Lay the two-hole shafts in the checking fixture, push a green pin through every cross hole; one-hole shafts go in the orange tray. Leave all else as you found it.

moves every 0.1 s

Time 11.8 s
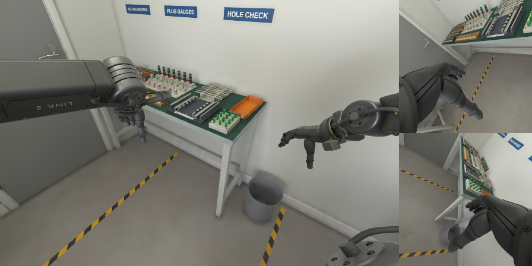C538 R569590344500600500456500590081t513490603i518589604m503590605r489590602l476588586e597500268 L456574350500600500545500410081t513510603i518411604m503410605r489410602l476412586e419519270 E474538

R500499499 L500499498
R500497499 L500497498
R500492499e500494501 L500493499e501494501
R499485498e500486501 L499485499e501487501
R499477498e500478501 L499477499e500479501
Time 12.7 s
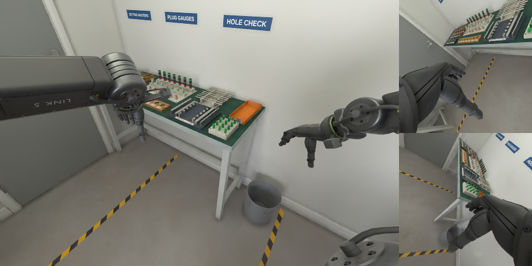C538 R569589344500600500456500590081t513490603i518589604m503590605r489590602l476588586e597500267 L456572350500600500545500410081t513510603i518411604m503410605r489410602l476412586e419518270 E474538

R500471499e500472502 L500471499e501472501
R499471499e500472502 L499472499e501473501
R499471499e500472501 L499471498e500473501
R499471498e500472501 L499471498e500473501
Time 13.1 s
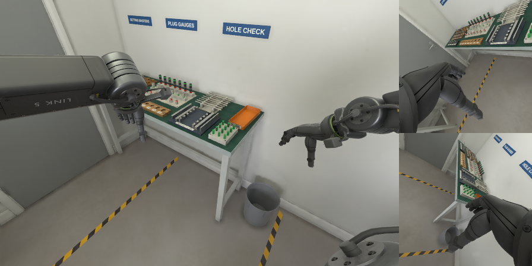C538 R569589344500600500456500590081t513490603i518589604m503590605r489590602l476588586e596500267 L456572350500600500545500410081t513510603i518411604m503410605r489410602l476412586e419518270 E474538

R500471498e500472501 L500471498e501472501
R500471498e500472501 L500471498e501472501
R500471499e500472501 L500471498e501472501
R499471499e500473502 L499472499e501473501
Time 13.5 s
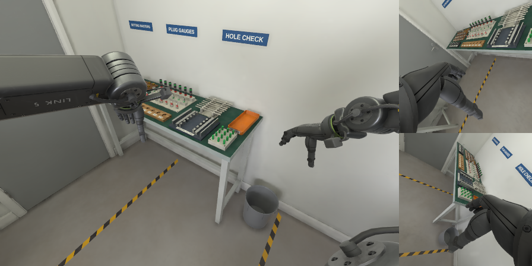C538 R569588344500600500456500590081t513490603i518589604m503590605r489590602l476588586e596500267 L457572350500600500545500410081t513510603i518411604m503410605r489410602l476412586e419518270 E474538

R499473499e501473503 L499474499e500474501
R499478498e501474506 L499478499e500475502
R499486498e501481506 L500486498
R500493498
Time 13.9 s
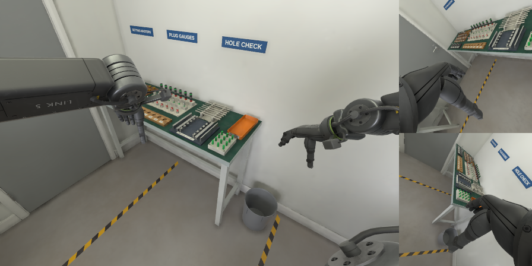C538 R569590344500600500456500590081t513490603i518589604m503590605r489590602l476588586e597500268 L456573350500600500544500410081t513510603i518411604m503410605r489410602l476412586e419519270 E474538

hold
hold
L499498498
hold
hold
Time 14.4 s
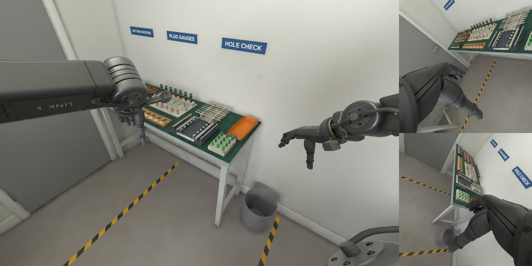C538 R569590344500600500456500590081t513490603i518589604m503590605r489590602l476588586e597500268 L456574350500600500545500410081t513510603i518411604m503410605r489410602l476412586e419519270 E474538

hold
B503502497
B509504493
B516507488
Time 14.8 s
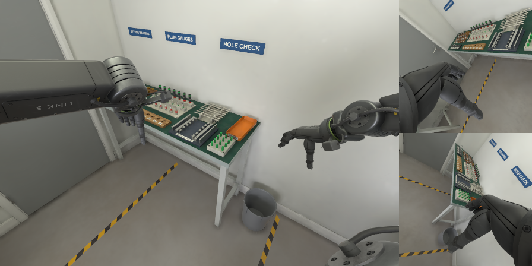C538 R569590344500600500456500590081t513490603i518589604m503590605r489590602l476588586e596500269 L456573351500600500544500410081t513510603i518411604m503410605r489410602l476412586e418519270 E474538

B523509484
B529512479
B534514475
B539516471
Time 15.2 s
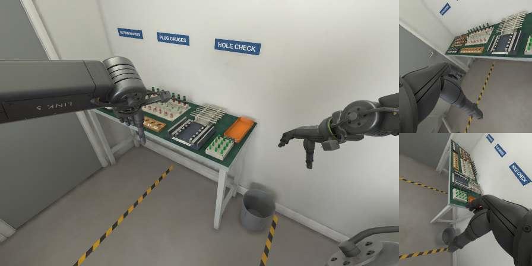C538 R569590344500600500456500590081t513490603i518589604m503590605r489590602l476588586e598500268 L456574351500600500545500410081t513510603i518411604m503410605r489410602l476412586e420519268 E474538

B544518467
B549519464
B553521461
B557522459
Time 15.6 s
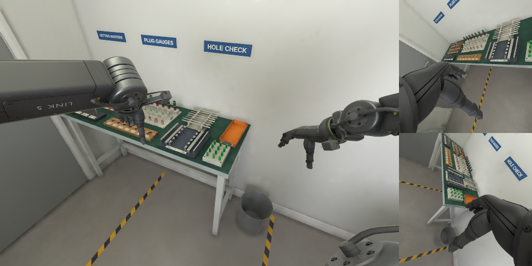C538 R569590344500600500456500590081t513490603i518589604m503590605r489590602l476588586e598500268 L456574351500600500545500410081t513510603i518411604m503410605r489410602l476412586e420519267 E474538

B559523456
R499499499 B561524455
B563525453
B564525453
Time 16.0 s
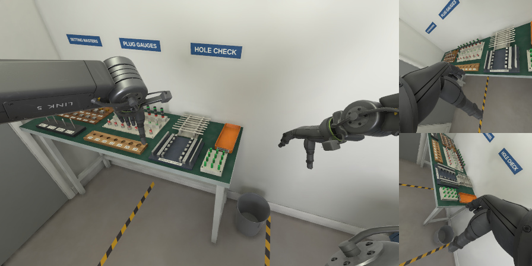C538 R569590344500600500456500590081t513490603i518589604m503590605r489590602l476588586e599500268 L456574350500600500545500410081t513510603i518411604m503410605r489410602l476412586e421519267 E474538

B564525453
B564524454
B563524454
B561523455
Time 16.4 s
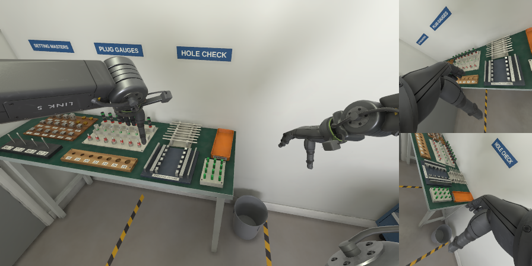C538 R569590344500600500456500590081t513490603i518589604m503590605r489590602l476588586e599500267 L457574350500600500545500410081t513510603i518411604m503410605r489410602l476412586e421519267 E474538

B558523457
B554522460
B551520462
B547518465
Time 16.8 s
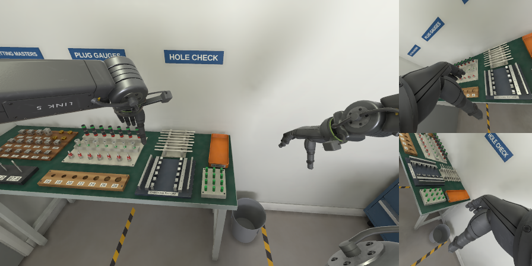C538 R569590344500600500456500590081t513490603i518589604m503590605r489590602l476588586e599500267 L457574350500600500545500410081t513510603i518411604m503410605r489410602l476412586e421518267 E474538

B542517469
B536515473
B531513477
B525511481
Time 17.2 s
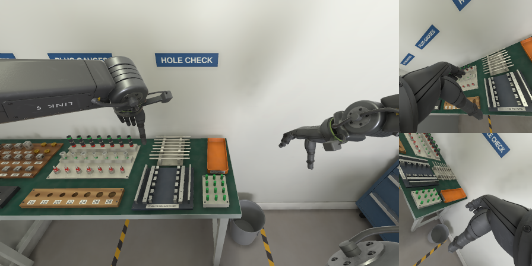C538 R569590344500600500456500590081t513490603i518589604m503590605r489590602l476588586e598500266 L457574350500600500545500410081t513510603i518411604m503410605r489410602l476412586e420518268 E474538

B519508486
B513505490
B507503495
B504503497
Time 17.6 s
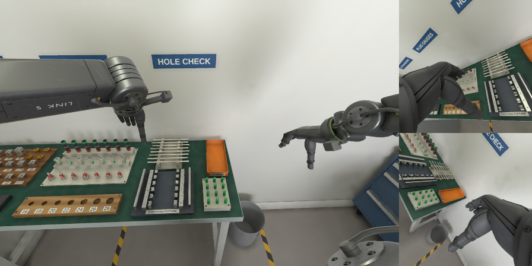C538 R569590344500600500456500590081t513490603i518589604m503590605r489590602l476588586e598500267 L457574350500600500545500410081t513510603i518411604m503410605r489410602l476412586e420518269 E474538

B506507495
B512514490
B519522485
B525529480
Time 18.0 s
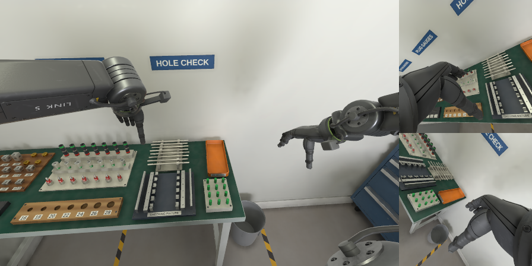C538 R568590344500600500456500590081t513490603i518589604m503590605r489590602l476588586e596500269 L455573350500600500545500410081t513510603i518411604m503410605r489410602l476412586e418519270 E474538

B531535475
B535540471
B540544468
B543547466
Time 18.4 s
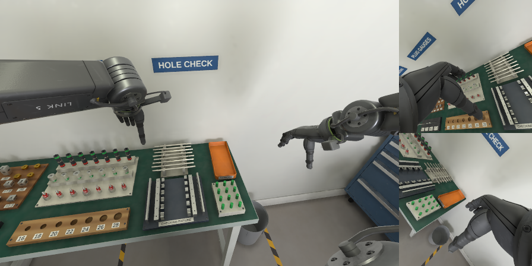C538 R569590344500600500456500590081t513490603i518589604m503590605r489590602l476588586e599500269 L456574350500600500545500410081t513510603i518411604m503410605r489410602l476412586e421519268 E474538

B546550463
B548552462
B550554461
B550554461
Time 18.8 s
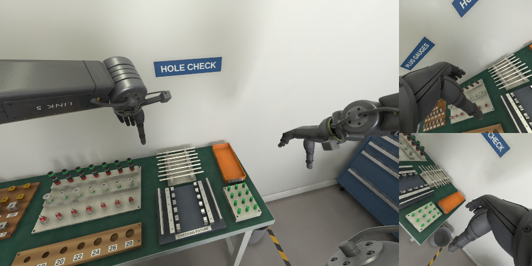C538 R569590344500600500456500590081t513490603i518589604m503590605r489590602l476588586e600500269 L456574350500600500545500410081t513510603i518411604m503410605r489410602l476412586e422519268 E474538

B549554460
B548552462
B546550464
B542546466
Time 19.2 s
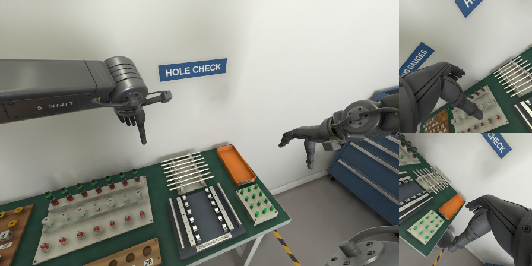C538 R569590344500600500456500590081t513490603i518589604m503590605r489590602l476588586e600500268 L457574350500600500545500410081t513510603i518411604m503410605r489410602l476412586e422519268 E474538

B538542469
B534538473
B529533477
B523526481
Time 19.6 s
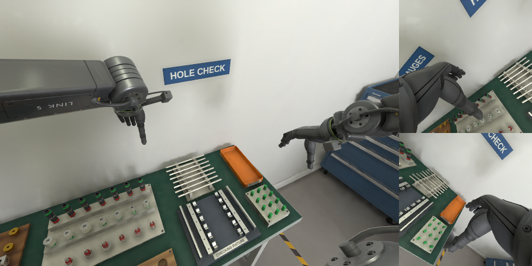C538 R570590344500600500456500590081t513490603i518589604m503590605r489590602l476588586e599500267 L457574350500600500545500410081t513510603i518411604m503410605r489410602l476412586e422518269 E474538

B517519485
B511513491
B505506496
hold
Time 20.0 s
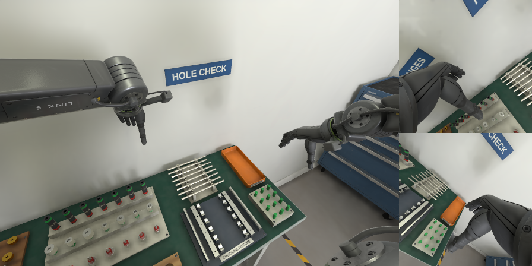C538 R570590344500600500456500590081t513490603i518589604m503590605r489590602l476588586e598500267 L457574350500600500545500410081t513510603i518411604m503410605r489410602l476412586e420518270 E474538

hold
E499506
E496526
E492548
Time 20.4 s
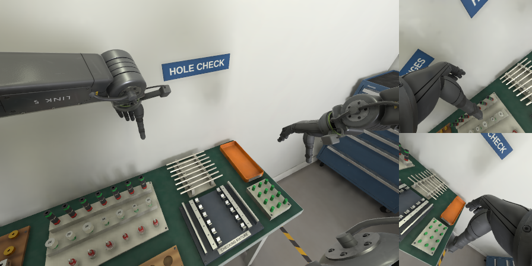C541 R568589345500600500455500589081t513490603i518589604m503590605r489590602l476588586e596499269 L455573350500600500545500411081t513510603i518411604m503410605r489410602l476412586e418518270 E473540

E490559
E492548
hold
hold
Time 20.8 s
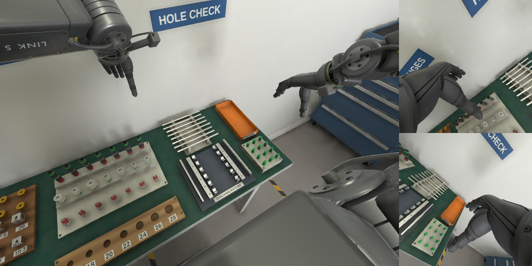C552 R565586349500600500452500588081t513490603i518589604m503590605r489590602l476588586e595496274 L452569351500600500548500412081t513510603i518411604m503410605r489410602l476412586e417514270 E472551

hold
hold
hold
hold
hold
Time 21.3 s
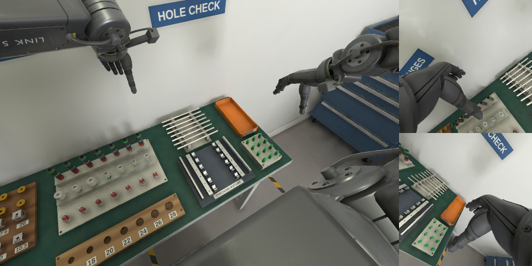C552 R564586350500600500452500588081t513490603i518589604m503590605r489590602l476588586e595496275 L452569351500600500548500412081t513510603i518411604m503410605r489410602l476412586e417514270 E471552

hold
Ri501500500r500487501l500496502
Ri502500500m501500500r500463494l502476506
Rm502500500r502447471l505451493
Rr502459456l506450469
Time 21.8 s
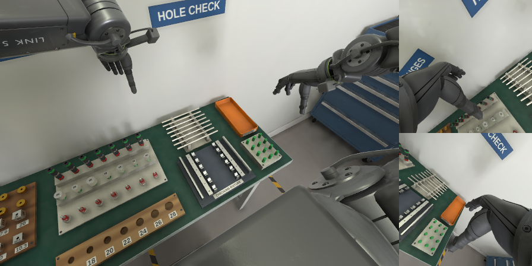C552 R564586350500600500452500588081t513490603i519589604m504590605r489553595l478562591e595496275 L452569351500600500548500412081t513510603i518411604m503410605r489410602l476412586e417514270 E471552

Rr502482463l504471462
Rr501497482l501494472
Rr500500496l500501488
Rr500500496
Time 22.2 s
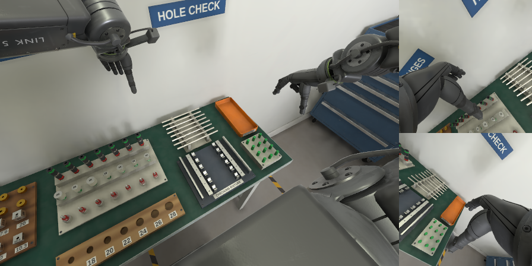C552 R564586350500600500452500588081t513489603i520589604m505590605r492534559l482533553e595496275 L452569351500600500548500412081t513510603i518411604m503410605r489410602l476412586e417514270 E471552

R496500500501499501500l500500498
R487503503502496502500r500500498l500500499
R471507509505491506500r500500499
R452512515509487509500e509521532
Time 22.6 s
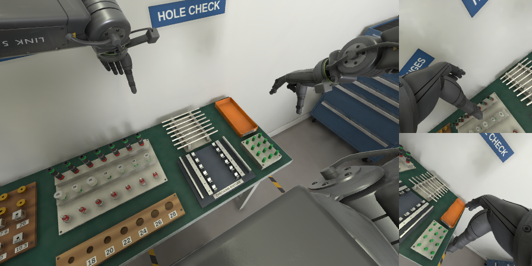C552 R561587351498600501449498586081t513489603i520589604m505590605r492534556l482533550e596497277 L452569352500600500548500412081t513510603i518411604m503410605r489410602l476412586e417514270 E471552

R435516520514485513500
R424518523518485516500e513543551
R420520523520489517500e517559554
R425521522520496516500e520575552
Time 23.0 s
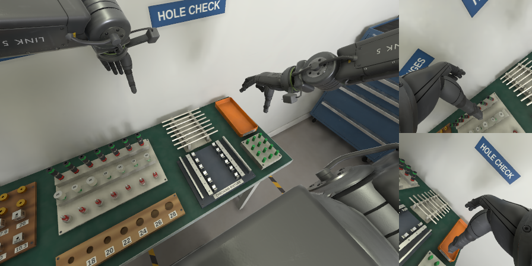C552 R538592359481597516438476574081t513489603i520589604m505590605r492534556l482533550e600508291 L452569351500600500548500412081t513510603i518411604m503410605r489410602l476412586e418514270 E471552

R439526519517505512500e520589545
R457533514512513506500e519599534
R478542505504518498500e517605519
R497551493494519491500
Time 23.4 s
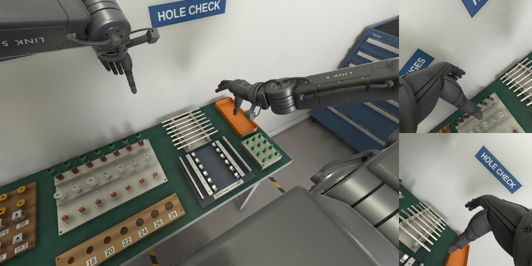C552 R522601365475591533447459574081t513489603i520589604m505590605r492534556l482533550e605536304 L452569351500600500548500412081t513510603i518411604m503410605r489410602l476412586e417514269 E471552

R512559479484517485500e509603489
R521561465477513482500e506595477
R527559454472507481500e504585467
R528550448471501483500e501569463
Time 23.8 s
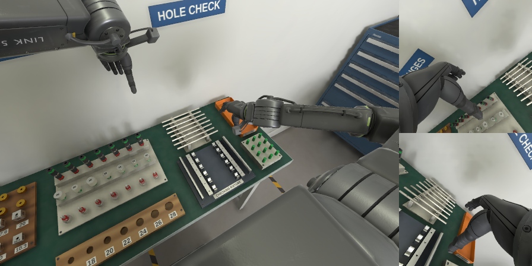C552 R527620357495599516456484588081t513489603i520589604m505590605r492534556l482533550e608566299 L452569351500600500548500412081t513510603i518411604m503410605r489410602l476412586e417514269 E471552

R524540449472497487500e500554464
R518529455477495491500e498540470
R512519467483495494500e498526479
R507510480
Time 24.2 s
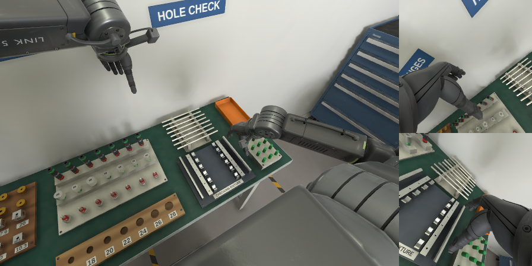C552 R534632342507599489452513587081t513489603i520589604m505590605r492534556l482533550e608582288 L452569351500600500548500412081t513510603i518411604m503410605r489410602l476412586e417514270 E471552

hold
R501500496
hold
hold
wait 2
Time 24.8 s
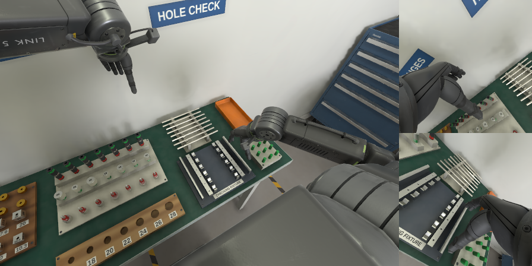C552 R535633339509598485451517586081t513489603i520589604m505590605r492534556l482533550e608583287 L452569351500600500548500412081t513510603i518411604m503410605r489410602l476412586e417514270 E471552

R499498498
hold
hold
R499499498
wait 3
R498500498502500502500t500504501i500493501m500496500
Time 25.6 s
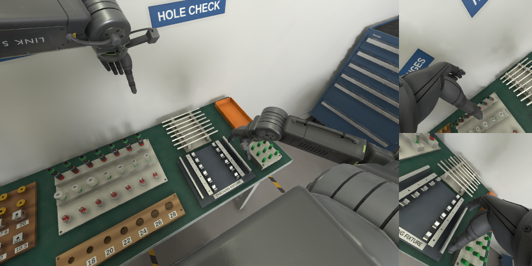C552 R535633339509598485451517586081t513489603i520589604m505590605r492534556l482533550e608583287 L452569351500600500548500412081t513510603i518411604m503410605r489410602l476412586e417514270 E471552

R497501497505500503500t500509501i500488501m500491500
R494502494510500506500t500511501i500486501m500488500
R492504492515500509500t500513500i500488500m500488500
R490505491519500511500t500512500i500489500m500488500
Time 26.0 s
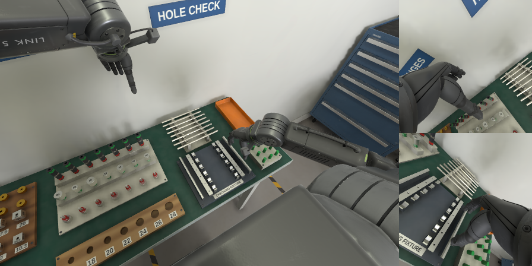C552 R533634338503600493451507587062t513501605i520574606m505578605r492534556l482533550e608586281 L452569351500600500548500412081t513510603i518411604m503410605r489410602l476412586e417514270 E471552

R489506490522501512500t500512500i500489500m500488500
R489506490523501512500t500513500i500488500m500488500
R488506490523501512500t500512500i500488500m500488500
R488507490523500512500t500510500i500489500m500488500
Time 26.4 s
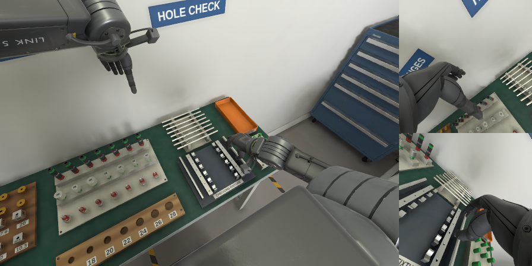C552 R529636337490598517452480585033t513516605i520560606m505563605r492534556l482533550e605595264 L452569351500600500548500412081t513510603i518411604m503410605r489410602l476412586e417514270 E471552

R488507490522500513500t500510500i500494500m500489500
R489508490522500513500t500503500i500496500m500495500
R489507490521500512500t500504500m500496500
R491506492517500509500t500502499i500497499m500498499
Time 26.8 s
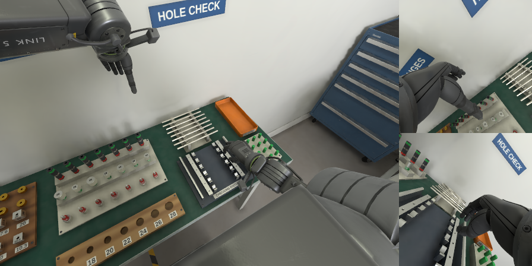C552 R525638335477589540457454578017t513523605i520553606m505554605r492534556l482533550e597603245 L452569352500600500548500412081t513510603i518411604m503410605r489410602l476412586e418514270 E471552

R493504494513500507500t501513496i499493497m500493497r500500498l500500498
Rt500502500i500499500m500499500r500499500l501500500
Rt501509498i500496499m500496499r500500499l500500499
R499500498t501513495i499494498m500494497r500500498l500500498
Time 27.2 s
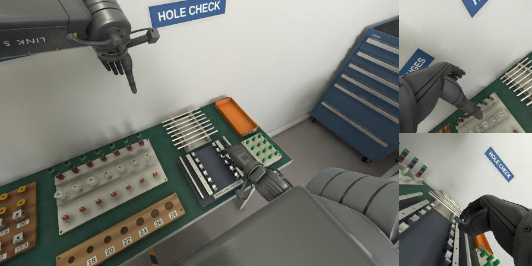C552 R524639334472582550460443572007t513530603i519549605m505550604r492533555l482533550e591606238 L452569352500600500548500412081t513510603i518411604m503410605r489410602l476412586e418514270 E471552

Rt499497501i500503501m500503501r500500501l500500501
Rm500505502l500500501
Rr500500502
Rt500495501
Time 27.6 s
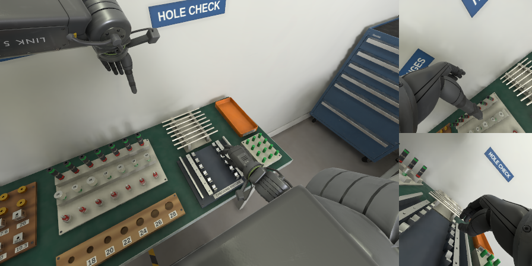C552 R523639334472582550460443572010t512529604i519552606m505552605r492533556l482533550e591606237 L452569352500600500548500412081t513510603i518411604m503410605r489410602l476412586e418514270 E471552

hold
hold
R494500505498500499500
R487502512496500497500
R474505526491500495500
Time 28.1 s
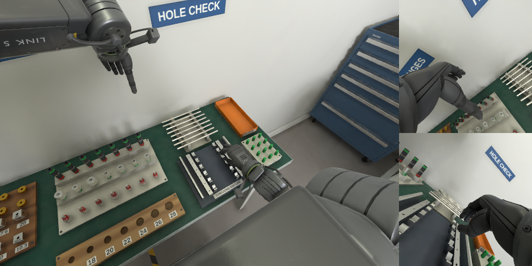C552 R522639336472583548460444573013t512527604i519552606m505552605r492534556l482533550e591607240 L452569352500600500548500412081t513510603i518411604m503410605r489410602l476412586e418514270 E471552

R463509538487500493500
R454511547484499491500
R451511550484499490500
R453510547486499491500
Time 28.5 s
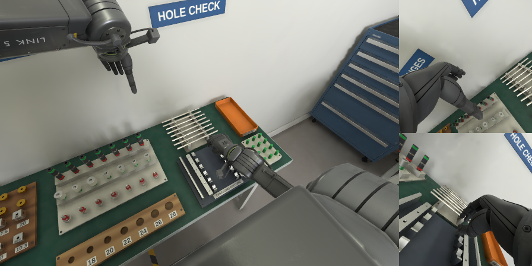C552 R509644348480591535455460580013t512527604i519552606m505552605r492534556l482533550e584615264 L452569352500600500548500412081t513510603i518411604m503410605r489410602l476412586e418514270 E471552

R459509541490499494500
R469507530494499496500
R478505520
R488502510
